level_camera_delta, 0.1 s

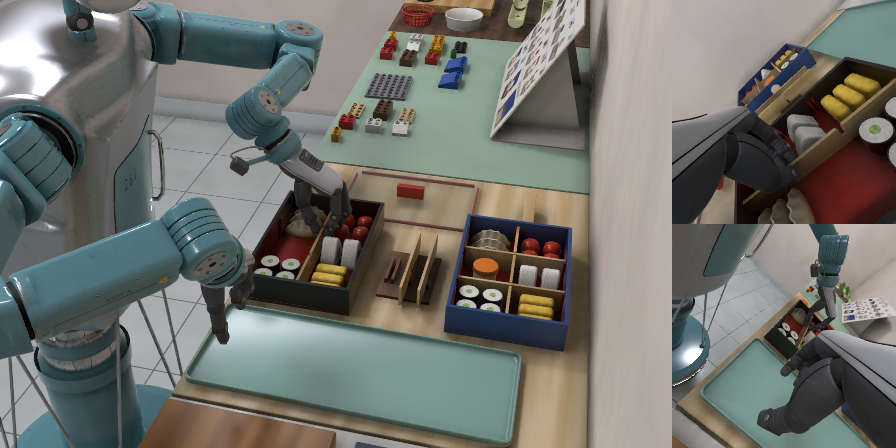R -141 679 802, 0 100 0, 23 0 97, 34, tips 15 13 125, 15 80 126, 6 43 74. L -27 744 1106, 5 100 -3, -97 5 24, 6, tips 16 -36 125, 21 -57 126, 5 -57 126. Base. Camera 1590, 0 55 83, 100 1 0

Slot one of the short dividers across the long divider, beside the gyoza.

R500500500500500500501t500500500i500500500m500500499 L500494500500500500501t500499500i500499500m500499500 B500500500
